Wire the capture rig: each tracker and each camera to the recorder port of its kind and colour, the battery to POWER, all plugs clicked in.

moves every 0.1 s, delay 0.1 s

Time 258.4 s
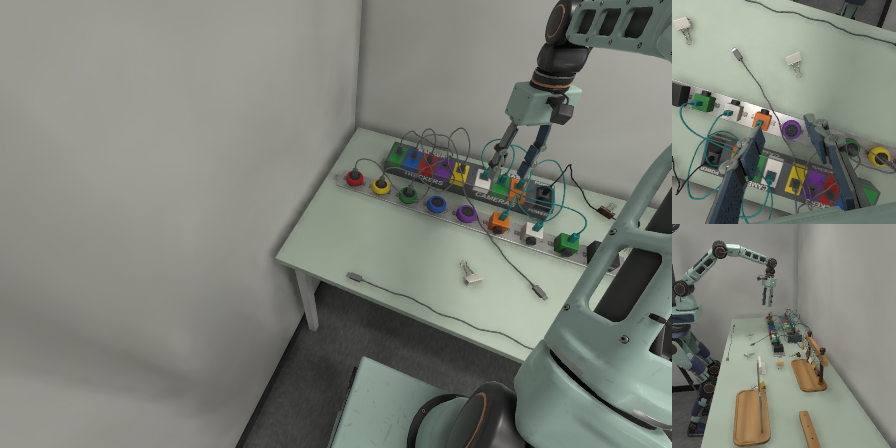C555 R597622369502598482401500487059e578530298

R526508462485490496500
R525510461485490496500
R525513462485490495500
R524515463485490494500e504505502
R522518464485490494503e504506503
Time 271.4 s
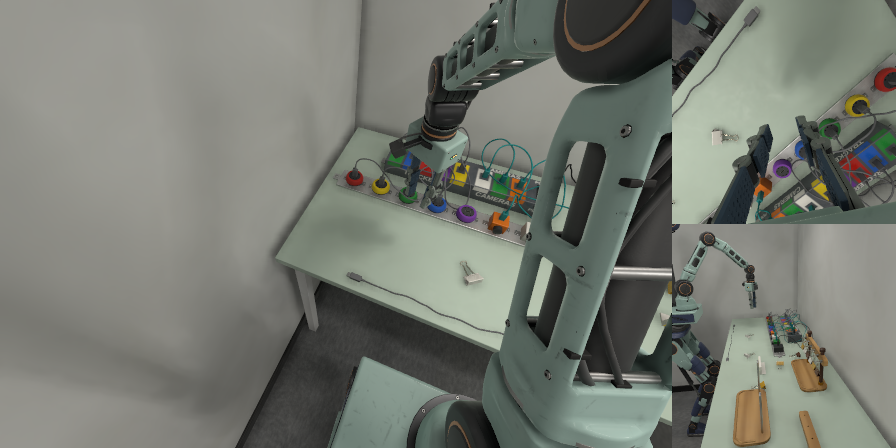C555 R548635364504600503442500582037e540513290

R479500482493512513505
R481502481493513513500
R481504482494513513500
R480506482495512513500
R481507482495512514503
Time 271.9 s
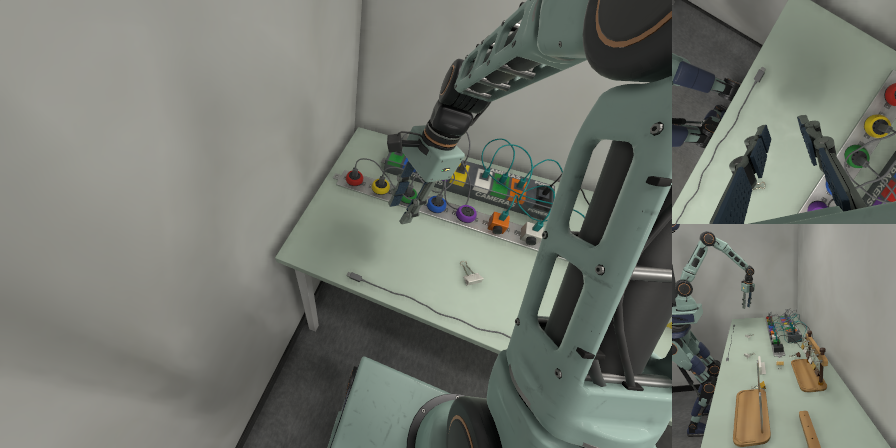C555 R536636353478597492466500594042e545513290

R482507482496512514500
R482509482497513514500
R482511482497513514500
R484514482498512514500
R484516482499512514500
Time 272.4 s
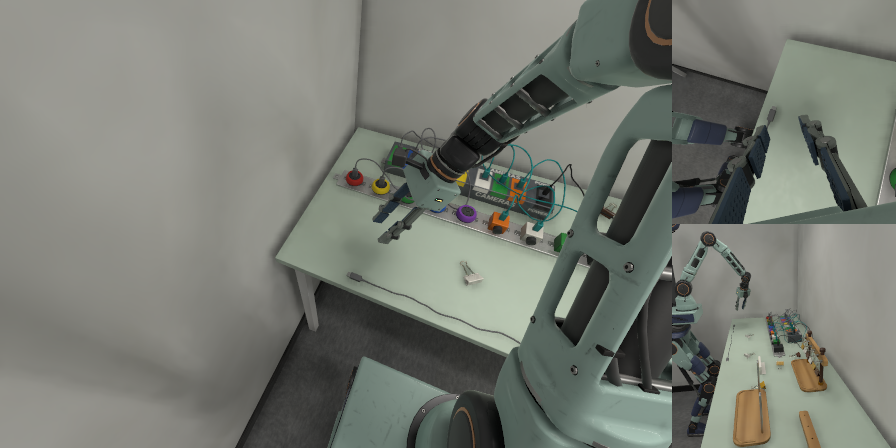C555 R527640344455589495487500599045e551513289

R486518484499513514500
R487520485500513514500
R489523486501512514500
R490525487502512514500
R492527489502513514500
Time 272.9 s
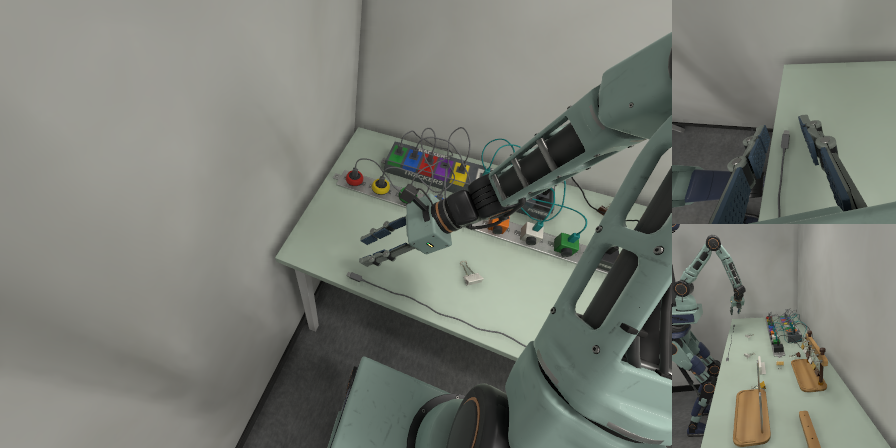C555 R518652335431572509513499599045e565519293

R496527492502512512500
R498527494502510510500
R499521497502506507500
R499513498
R499505499501501500500
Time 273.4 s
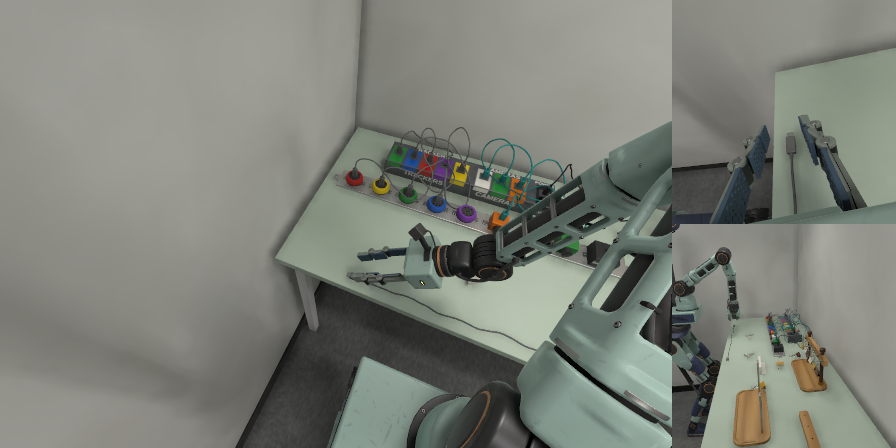C555 R516665331422558524530500595045e588539299

R500501500
hold
hold
R500503500499499500490
R500506501499499500481
